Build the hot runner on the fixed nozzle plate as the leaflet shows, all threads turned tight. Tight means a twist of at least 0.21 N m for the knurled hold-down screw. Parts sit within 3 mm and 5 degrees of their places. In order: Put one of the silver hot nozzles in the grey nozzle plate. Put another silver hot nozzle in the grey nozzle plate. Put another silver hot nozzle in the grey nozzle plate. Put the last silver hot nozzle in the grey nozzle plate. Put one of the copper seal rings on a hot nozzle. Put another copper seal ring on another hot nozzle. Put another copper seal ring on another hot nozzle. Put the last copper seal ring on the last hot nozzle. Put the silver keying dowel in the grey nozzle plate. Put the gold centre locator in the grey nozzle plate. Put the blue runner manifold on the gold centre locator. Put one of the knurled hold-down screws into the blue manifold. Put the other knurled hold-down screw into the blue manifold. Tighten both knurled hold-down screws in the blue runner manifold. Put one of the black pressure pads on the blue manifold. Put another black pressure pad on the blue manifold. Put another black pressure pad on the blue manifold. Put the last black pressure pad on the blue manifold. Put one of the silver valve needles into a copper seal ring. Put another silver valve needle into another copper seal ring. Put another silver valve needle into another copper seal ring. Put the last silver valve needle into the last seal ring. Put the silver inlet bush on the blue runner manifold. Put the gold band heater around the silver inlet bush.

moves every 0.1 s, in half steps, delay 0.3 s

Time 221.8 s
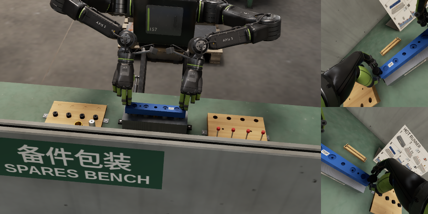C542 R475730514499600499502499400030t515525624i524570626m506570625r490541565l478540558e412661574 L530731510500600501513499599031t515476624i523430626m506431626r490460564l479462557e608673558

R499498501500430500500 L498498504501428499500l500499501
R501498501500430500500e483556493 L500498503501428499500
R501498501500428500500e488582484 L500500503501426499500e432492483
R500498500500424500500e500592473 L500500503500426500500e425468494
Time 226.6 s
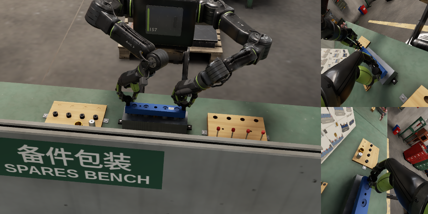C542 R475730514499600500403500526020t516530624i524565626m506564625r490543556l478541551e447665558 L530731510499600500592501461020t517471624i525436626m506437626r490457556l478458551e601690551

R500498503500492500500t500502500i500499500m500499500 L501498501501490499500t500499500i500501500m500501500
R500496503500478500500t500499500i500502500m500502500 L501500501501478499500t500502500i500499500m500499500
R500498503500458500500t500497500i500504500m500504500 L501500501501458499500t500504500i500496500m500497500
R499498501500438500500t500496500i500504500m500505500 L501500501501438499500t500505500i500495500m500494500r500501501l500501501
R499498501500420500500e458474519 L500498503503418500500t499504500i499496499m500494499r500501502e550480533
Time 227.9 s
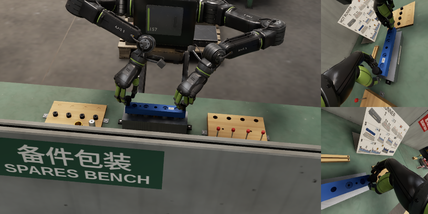C542 R475730514499600500434499425031t515524624i524570625m506570625r490541561l478539555e427659566 L530731510501600501575499566032t515477624i524430625m506430625r490460564l479462556e615680561

R496498501500410500500r500500502e435524539 L499496501499410499500e437472468
R499498501499416499500r500500502l501500501e453514534 L499498501499414499500
R499498501500420497500r500500502l500500501 L499498501501416499500l500500501
R500498500501424499500 L500498503501422499500
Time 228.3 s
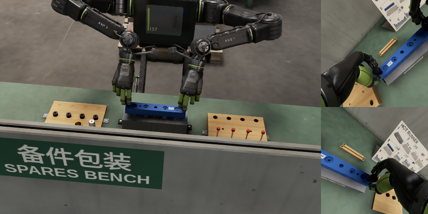C542 R475730514499600500493500400031t515524624i524570625m506569625r490541563l478540558e411662574 L530731510500600501521499598032t515477624i524430625m506430625r490460566l479462559e608672558

R499498499501428499500 L498500504501426499500e431494476
R500498500500428500500e483560493 L498500504501426499500
R501498501500424500500e490584482 L500498503501424499500e432494483
R501498501500420500500e505592472 L500500503500422500500e427476493
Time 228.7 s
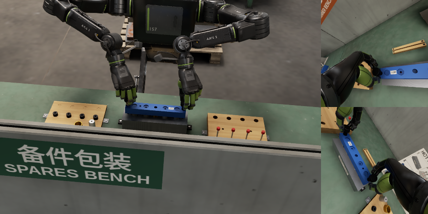C542 R475730514499600500552500415031t515524624i524570625m506569625r490540565l479539559e402667580 L530731510500600501460499592032t515477624i524430625m506430625r490460566l479461560e594669552

R499498501500414500500 L500498503500414500500e416458502
R500500503500406500500 L500496503500406500500e418476501
R503498500500414500500 L501494501499416499500
R504498502500434500500 L503500503500436500500
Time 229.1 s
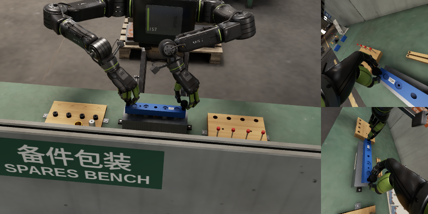C542 R475730514499600499590500456031t515524624i524570625m506569625r490540566l478539559e401682576 L530731510500600501416499555032t515477624i524430625m506430625r490460566l479461560e579666549

R504496502500460500500 L503500503500462500500
L503498503500486500500
hold
hold
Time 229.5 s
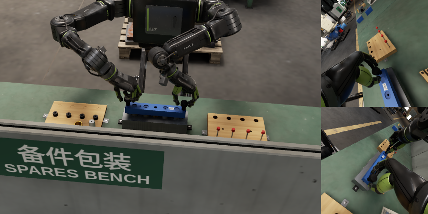C542 R474730514500600500599500511031t515524624i524570625m506569625r490540566l478539559e410689568 L529731510501600501400501502032t515477624i524430625m506430625r490460566l479461560e566664548

R501498501t500502500i500499500m500498500 L501498501500502500500t500498500i500502500m500502500
R503500500499504501500t500505500i500496500m500495500 L503498500500504500500t500496500i500504500m500505500
R504498502499508501500 L504498502500508500500t500496500i500504500
R503498503500514500500t500505500i500496500m500495500 L503498503500514500500t499496500i500504500m500505500
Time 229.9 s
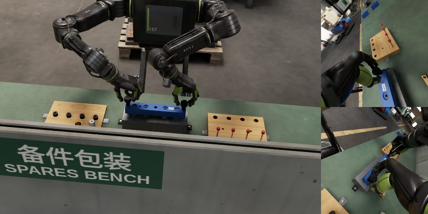C542 R475730514500600500597500522031t515524624i524570625m506569625r490540566l478539559e411689567 L529731510500600501400501491032t515477624i524430625m506430625r490460566l479461560e565665548

R501498504500530500500t500499500i500496500 L501498501500532500500t499500500i499500500m500501500
R500498503500550500500t501507498i500498499m500497498 L501498501500552500500t501485496i499506498m500507497r500500498l500500499e524482509
R500498503500574500500t503522493i499492498m500490496r500500498l501500498 L501498501501572501500t503471489i498514495m499513494r500500497l500500497
R500498503500590500500t504534486i498486495m499485492r500500497e455464545 L501496501501588501500t504464484i498518494m499517492l501500497
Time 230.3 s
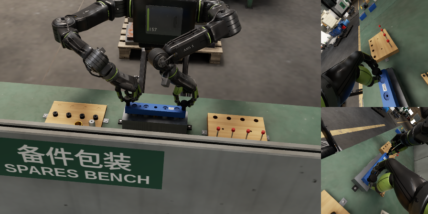C542 R475730513500600499599500516023t515527625i524566625m506565626r490540566l478539559e410689568 L530731510501600501400501497024t516474624i524434625m506434625r490460566l479461560e566665548

R501496501499590499500t504531487l501500497 L504496502499590501500t503466485r500500497
R503496503497582500500t503529488m499484493r500500497 L504496502499582501500i497517494r500500497l501499497e563486517
R503496503497578500500t503527490m500485494r500500497l501500498 L503496500500576500500t502469487i497516495m500515494
R503496500500578500500t503525491i498487496l500500498 L504496499500576500500t501472489i497514495m500513494r500500497
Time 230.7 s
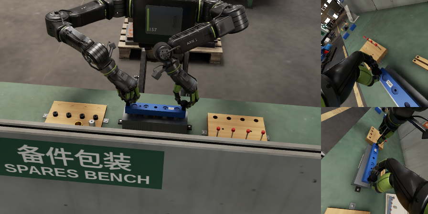C542 R475730514499600500594501466020t515530624i524565625m506565625r490540564l479539558e401685575 L529731510500600502412500547019t516470624i524436625m506436624r491460564l479461557e574661550

R503496500500578500500t503524491m501486494r500500497l500500498e519454494 L504496499500576503500t501475490i498513496m500512495r500500497l500500498e572506521
R501498501500582500500t502522492i498489496m500488495l500500498 L504496499500580503500t500478492i498511497m499510496l500500498
R501498501500590500500t502520493i498490497m500489496r500501497l500501498 L504496499500588500500t499480493i499510497m499509496r499499497l500500498
R501498501500592500500t501518494i498491497m500490496l500501498e555470462 L504496499500590500500t499482494i499509497m499508497l500499498e573526529
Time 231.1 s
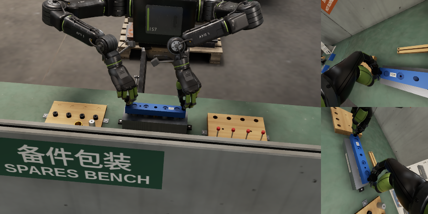C542 R475730514499600499558500418019t515531624i524565625m505564625r490540561l479539555e399676579 L530731510501600501455499589019t517470624i524436625m507437625r491460561l479460555e588659554

R501496501499588501500l500501498 L504498499500586503500t498483495i499508498
R501496501499586501500r499501498 L503498500500582503500m500507498r500499499l500499499
R501496501499582499500l500501499e566486463 L503496500499578501500i498509497m500508497r500498499l500499499
R500496500499576499500t502520494m499489496r499501499l500501499 L501498499500574500500
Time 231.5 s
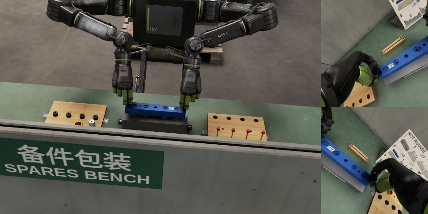C542 R475730514500600500496500400019t516530624i524565625m506564625r491541558l479540553e408668574 L530731510501600501518498598019t517471624i524436625m506437625r490460557l479460552e604663559

R500496500500572500500t502520493i498490497r500502499 L501498499501572501500
R501496501500574500500t502521493 L501498499501572501500e509568486
R500498503500578500500e567498476 L501498499501576501500e499588474
R500498503500584500500t502520493e571488480 L501498499503582500500t498481494e477590467
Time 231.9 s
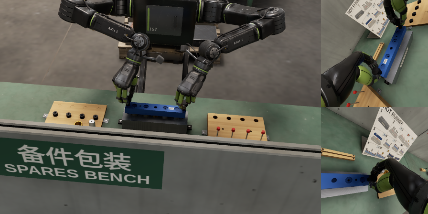C542 R475730514500600499439499420020t515530624i524565625m506564625r490542556l478541551e422665566 L530731510501600500571499570020t517471624i524436625m506437625r490458556l478458551e613670563

R500496503500592500500e572494482 L500500500503592500500
R500496503500592500500e569500484 L500500500501592501500
R500496503500574500500 L499500501501576501500
R500496503500550500500e534502494 L499498501503552500500
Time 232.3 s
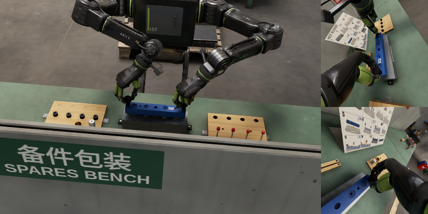C542 R475730514500600499408500460020t515530624i524565625m506564625r490543556l478542551e436665560 L530731510501600500596499527020t517471624i524435625m506437625r490458556l478458551e612686558

R500496503500524500500 L499498501503526500500t497482494i499511497m500510496
hold
hold
R500496503500492500500t501517495i498491498m500490496 L499498501501492499500t497484495i498509498m500508497
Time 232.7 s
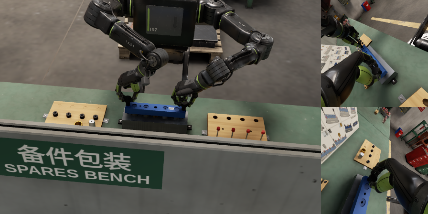C542 R475730514500600500403500524020t516530624i524565625m506564625r490543556l478542551e447665558 L530731510500600500593500464019t517470624i524435625m506436625r490458556l478458551e602690552

R500496503500482500500t500507498i499496499m500496498 L499498501501482499500t499493498i499504499m500504499
R500496503500464500500t500499500i500501500m500501500 L499498501501464499500t500501500i500499500m500499500
R499496501500444500500t499497500i500502500m500503500 L500500500501444499500t501503500i500497500m500498500
R499496501500424500500t499496500i500504500m500504500 L500500500501422499500t501504500i500495500m500496500
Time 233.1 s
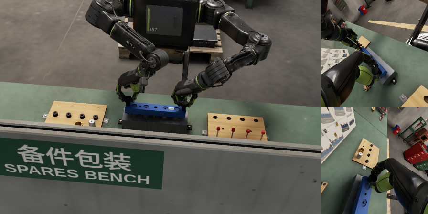C542 R476730514499600500403500525020t516530624i524565625m506564626r490543556l478542551e447665558 L530731510500600500593500462019t516470624i525436625m506436625r490458556l478458551e601691551

R499498501500410500500e448474522 L501498501500408500500e549468537
R497498503500410500500i500502500m500502500 L500496503501408501500
R497498505500416500500t499498500i500499500m500502500r500499502l500499501 L498496504500416503500e523458523
R497500503500420500500i500499500r500496503l501497503 L497498505500420500500i500501500m500499500r500500501l500500501
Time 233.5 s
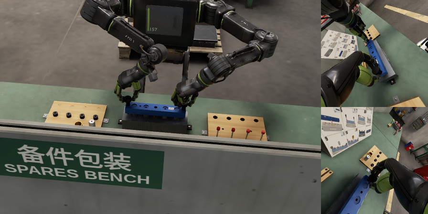C542 R475730514499600500401499484025t516527624i524568625m506567626r490543556l478542551e441662560 L530731509501600500600499501026t516473624i525432625m506433625r490458556l478458551e609689556

R496500501501422499500r500499505l501498505e436498530 L498496504500420500500t499501500r500500503l500501504
R497498503501422499500i500501500r500499504 L497498503500420500500i499500500r500501503l500501503e485468495
R497498503499418499500r500500507l500500502 L499498501500416500500r500502507l501502505
R497498503499410499500r500499505l500501503 L499498501500410500500l500500503e453470474
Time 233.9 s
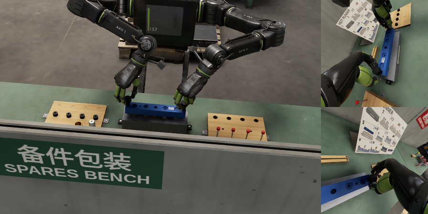C542 R475730514499600499431499427030t516525624i524569625m506570626r490542557l478540552e428658566 L530731510501600501579499562029t517475624i525430625m506431626r490458556l478458551e615680561

R497498503500410500500 L497498503500408500500r500500504l500500503
R499500501500414500500r500500502l500500503e448518535 L497496503500412500500r500500502l500500502
R499500501501418499500 L499498501501416499500r500500502e427480469
R500496500501424499500 L501498501501422499500
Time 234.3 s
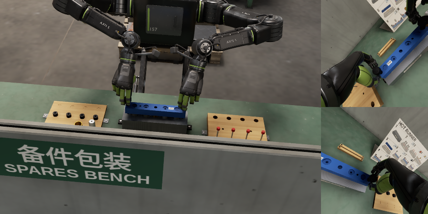C542 R475730514499600499488499401031t515524624i524570625m506570626r490540564l478539556e413661574 L530731510500600501526499596030t516476624i524430625m506431626r490460563l478460556e609674559

R500496500501430499500 L500498503500426497500l500500501
R500498500500430500500 L500500503501428499500
R500498500499428499500e485574486 L500498503501428499500e433492482
R501498501500426500500e493594477 L500500503501426499500l501501501e428472491
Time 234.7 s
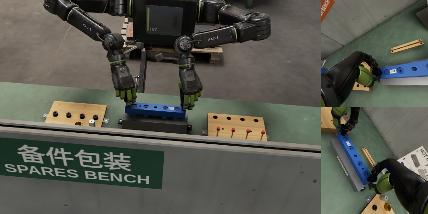C542 R475730514499600499543500410031t515524624i524570625m506570626r490540566l478539559e403665580 L530731510499600501471499596031t516476624i524430625m506431626r490460565l478460558e595670552

R499500501500420500500e513586467 L500498503501420499500e418456501
R500500503500410500500 L500496503500412500500e421470501
R503498503500408500500 L500494503499410499500
R506496500500424500500 L503498503500426500500e454516490
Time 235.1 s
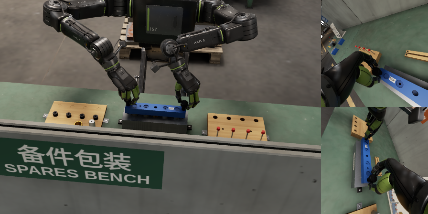C542 R475730514499600499586500450031t515524624i524570625m506570626r490540566l478539559e400680577 L530731510500600501421499561031t516476624i524430625m506431626r490460566l478460559e581667549

R506498500500446500500 L504500502500448500500e468508497
R503498503499472501500 L503498503500474500500
hold
L500498503
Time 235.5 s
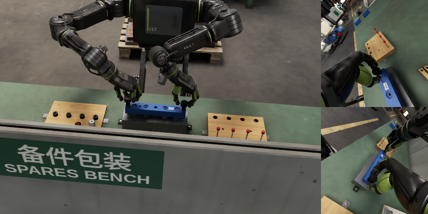C542 R475730514500600500599500511031t515524624i524570625m506570626r490540566l478539559e409688569 L529731510500600501400500502031t516476624i524430625m506431626r490460566l479461560e567665548

hold
Rt500507500i500492500m500491500 Lt499493500i500508500m500509500
R500498500500502500500t500511500i500488500m500487500 L501498501500502500500t499489500i500512500m500512500
R500498503500504500500t500511500i500488500 L500498503500504500500t500489500i500511500
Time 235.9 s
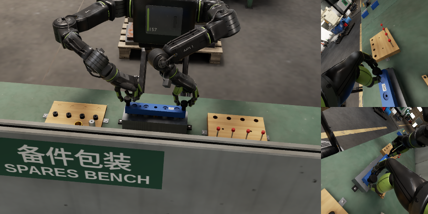C542 R475730514500600499597500523031t515524624i524570625m506570626r490540566l478539559e411689567 L530731510500600501400500491031t516476624i524430625m506431626r490460566l479461560e565665548

R500498503500508500500t500509497i499497498m500497497r500500499 L500498503499506501500t500498499i500501499m500503498
R499500501500514500500t503525490i498491495m500490493r500500497l501500498 L500500503499514501500t502481493i498508496m499509494r500500498l500500498
R499500501500528500500t505537482i497485493m499484490 L500500503500530500500t503467486i497515494m499516491r500500497
R501498501500546500500i497483493m499482491r500500497l501501497 L500498503500546500500t504460481i497520492m499520490l501500497
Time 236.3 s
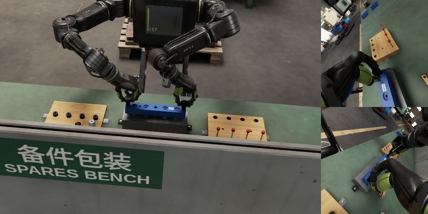C542 R475730514500600499598500521022t515527625i525563627m506564627r490540566l478539559e411689567 L530731510501600501400501492021t515473625i524436627m507436627r490460566l479461560e565665548

R503496503499566501500t503526489i497487495m500486493r500500497 L501496501500566500500r500500497l501499497e532478509
R503496503499580501500t502524491i497488496m500487494r500500497l501500498 L503496500500580500500i496522492m499521490r500500497
R501496501499584499500t502525490i498487496m500486494r500500497l500500498e467464538 L503496500500582500500t504462481l500500498
R501496501499582499500t503530487i498484495m500484493r500500497l500500498 L503496500499582501500i496520492r500500497l500500498e560486516
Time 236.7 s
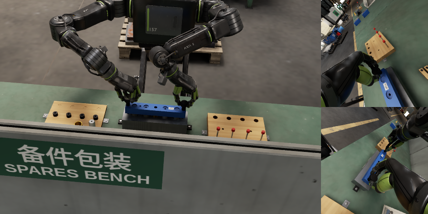C542 R474731514500600500600500500019t516531624i524564625m505565625r490540563l479540557e406688570 L529731510500600501401500514019t516470624i524436625m506437625r490460563l479461557e568663549

R501496501500580500500t503528488i498485495m500485493l500500498 L500496500499580501500
R501498501500580500500t502524491i497487496m500486494r500501497l500501498e500474506 L501496499500578500500t506460480m495522489r500499497l500499498
R501498501500582500500l500501498e509494492 L501496499501580501500
R500496500500584500500l500501498 L501496499501582501500
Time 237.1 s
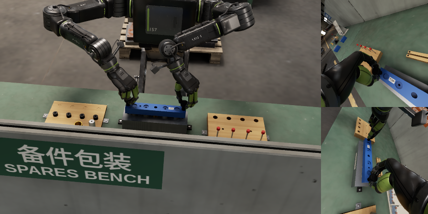C542 R475731514499600499586500449020t516531624i524565625m505565625r490540560l479540555e399681578 L530731510501600501422500562019t514471624i525437625m510436625r490460561l479460555e580659552

R499496499500586500500t505526489i498487495m499485493r499501499 L501496499499584501500t507460481i495518493r499499498l500499498e578516527
R499498499500588500500t507530487i498485494m499482492l500501499 L501496501499586501500
R497496500499588501500t510534484i497484494m499481491r499501499 L500496500499586501500
R497496500499588501500t512535483i496484494m500481491r500501499 L497498503500586500500t501461481m495519490r500498499
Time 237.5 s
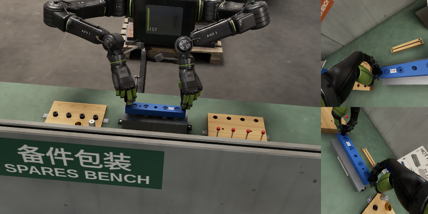C542 R475730514500600500535500406020t512530623i524564625m506566625r491541557l478541552e401677577 L530731510500600502479498598019t515471624i526438625m511437625r490459558l479460553e595660556

R499496501500584500500t512536483r500502499e566482460 L497496503499582501500i495518492m495518491e539524517
R497496503500576500500e564476467 L498496504499576501500t499462482m497517491
R497496503500574500500 L500496503499572501500t499462482i495520492m500515493
R497496503500574500500t513535483e563490471 L499496501500572500500t497462481i495522491m501515492e512562489
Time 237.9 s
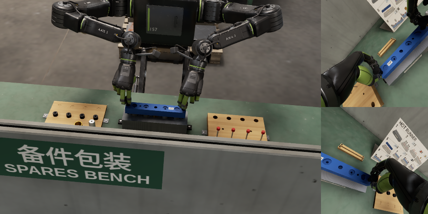C542 R476731514500600499479499402018t510531623i525562624m505565625r490542556l478542551e412674569 L530731510500600501535499594019t521472624i526437625m510439625r490458556l478459551e609666561

R497496503500574500500e569474479 L496496504500574500500e503578479
R497496505500578500500t516536483m498480491e577458485 L497498505500578500500t490463482i497524491
R497494505500580500500t518536482e573474486 L497496508500580500500
R498494507500568500500 L497496508500568500500t485464482i497525490m499512493
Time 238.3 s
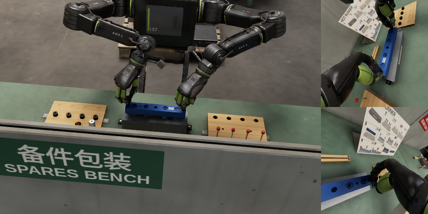C542 R476731513500600499424499435018t508531623i524562624m507565625r490543556l478542551e425670562 L530731509500600501584499555016t527469624i524435625m506441624r490457556l478459551e614674562

R497494508500550500500t523536482m498479490e537502491 L498496510500550500500
R498494510501528499500e523498496 L498496510499528499500t483465482i495523491m499511494
Rt526536481m497478489 L499496508500512497500
L499496508t481466483i496524491
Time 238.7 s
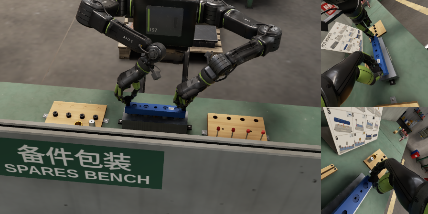C542 R476731513499600498401499483016t504532622i524560624m508566625r490543556l478542551e439665559 L530731509499600501600501504014t530468623i526435626m506443624r490457556l478459551e610684557

hold
R498494510501506499500 L499496508499506499500
R498494510501516499500i496485494m500479490 L499496508499516499500
R498494510501524499500 L498496507500524497500
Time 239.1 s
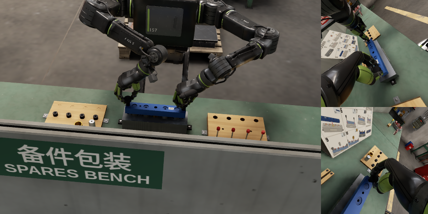C542 R476731513499600498400499494015t504532622i524559624m506566625r490543556l478542551e442665559 L530731509499600501600501493013t529467623i525434626m505443624r490457556l478459551e608685556

R498494510501524499500e514504495 L498496507500524497500
R497494508501518499500t525535482i495484493e516498497 L499496508500518497500
R497494508501512499500 L499496508501512499500t481468484i496524491m501509495
Ri495483492
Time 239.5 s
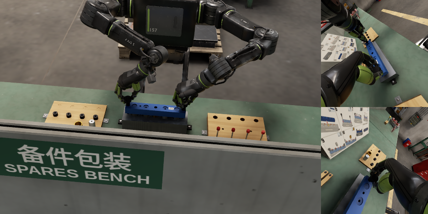C542 R476731513499600498400499502014t504533622i526560624m504565625r490543556l478542551e443665559 L530731509499600501599501484013t529466623i525434626m504443624r490457556l478459551e607686555

Lt481470485i495523491m502510495
hold
R499494508501506499500 L498496507500506497500
R499494508501516499500 L499496508500516497500
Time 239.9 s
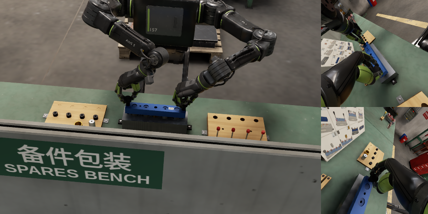C542 R476731513499600498400499509014t504533622i526560624m503565625r490543556l478542551e444665558 L530731509499600501597501477012t529466623i526434626m504443624r490457556l478459551e605687554

R498494507501526499500e519502497 L499496508499524499500t480471485i496523491m501508495
R498494507501524499500 L499496508500524497500t479471486
R499492508500518497500e516496500 L499496508500518497500t479471486m501507496
R499492508500512497500e510498499 L499496508501512499500
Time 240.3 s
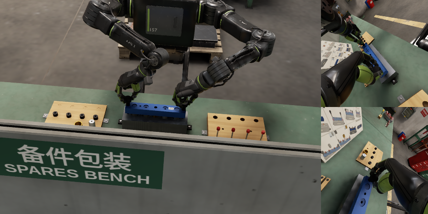C542 R476731513499600499401499515013t504534621i527559624m503565625r490543556l478542551e445665558 L530731509499600501596501471012t530466622i525434626m505444624r490457556l478459551e604687553

Re506502498 Lt479471485
hold
hold
Rt517526490i495487495m501485494 Lt488478491i498517495m501505497
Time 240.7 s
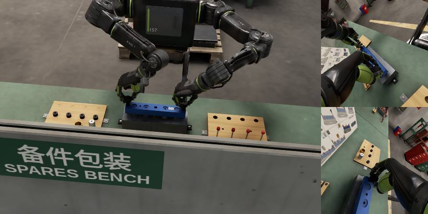C542 R475731513499600498403499524013t503534621i526558624m503565625r490543556l478542551e448664558 L530731509499600501593501463011t531465622i525434626m504445624r490457556l478459551e601687552

Rt506507499i498497499m501495499 L501496510500502497500t495494499i499505499m500501499
Rt500499500i500501500m500501500 Lt500501500i500499500m500499500
R501494510503502497500t501497500i501504500m500503500 L501496510500502497500t499504500i499496500m500496500
R501494510503498497500t502494500i500506500m499505500 L501496510500500497500t497506500i500495499m500492500
R500496506500494497500t508485501i500514500m501513500r500499502l500500503 L498496510500496497500t491516502i499488499m500480501r500501502l501502503
R500500503499490499500t510487502i498515500m502508500r500498506l501498505 L499498508501490499500t486515502i499492500m501478501r500502506l500502505
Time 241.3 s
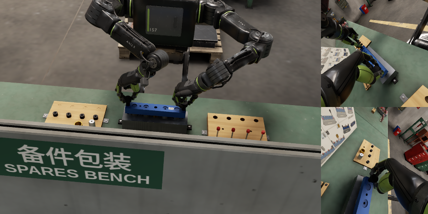C542 R475731513498600499403499525016t501532621i527560624m504566625r490543556l478542551e448664558 L530731509499600501593501463013t533466622i525432626m504445624r490457556l478459551e601687552

R501500501500484500500t510491502i497512501m502504500r500498504l501497506 L501500501500482500500t488510502i499497500m503483501r500502504l500501504
R500500500501464499500i497503501m502499500r500498506l500498503 L501500499500464500500t491503501i499502500m502496501r500502506l500500503
R497500500501442499500t503500501r500499505l500500502 L500500500500444497500t496500500m501503500r500501505l500499503e535482522
R497500503500426500500l500500502e462476517 L499498501499426499500m500504500
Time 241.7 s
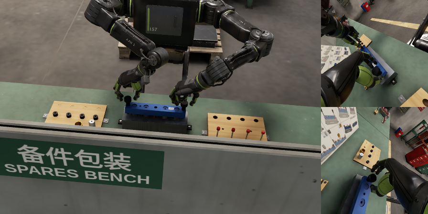C542 R476730514499600499402500519042t510519623i527575624m505577625r490542559l478541554e447663559 L530731510500600501595501468043t522481624i524422626m504424625r490458559l478461554e602687552

R497498505500416500500t501500501l501499503 L498496504499414501500t499500500i500501500l500500502e545462535
R498496504500414500500r500500501l501499502 L500494506499414501500t499500500r500500501
R497498503500420500500t501500500r500500501 L500496503500420500500r500500501
R496500501500424500500e442494528 L499498501500424500500l501500501e501454513
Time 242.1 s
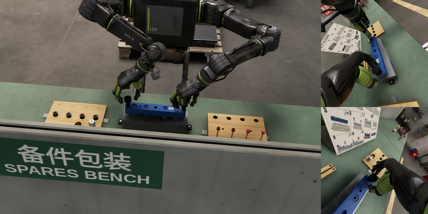C542 R476730514500600499404499473043t514518624i524576625m506575625r490540565l478540558e441660561 L530731509501600501599499514043t516482624i524424625m506424625r490460565l478460558e610684557

R497500500500426500500 L499498501500426500500
R497498503500426500500 L498496504500426500500e485480495
R497496503500426500500 L497496503500424500500l500501501
R499498501501416499500e428518537 L497498503500414500500
